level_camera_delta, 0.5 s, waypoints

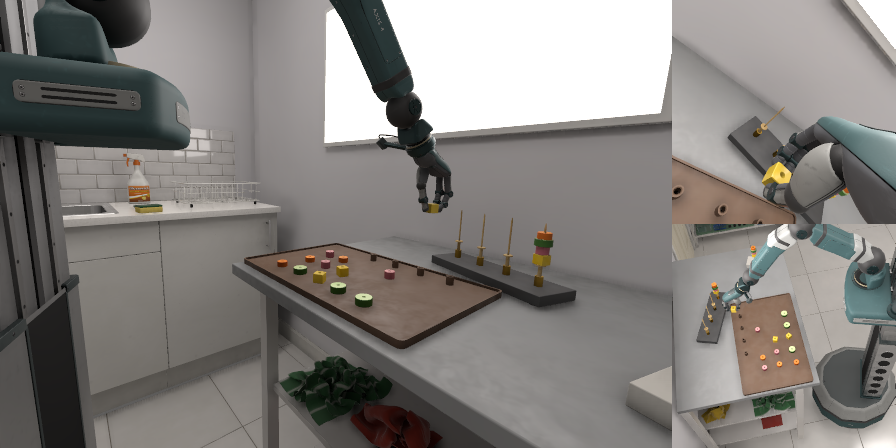R 233 75 761, -1 100 0, 89 1 45, 20, tips 16 29 124, 24 64 126, 6 64 126. Base. Camera 257, 0 16 99, 100 -2 0

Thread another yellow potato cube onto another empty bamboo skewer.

R619468472500513499485t500508499i500498499m500495498 B500500500
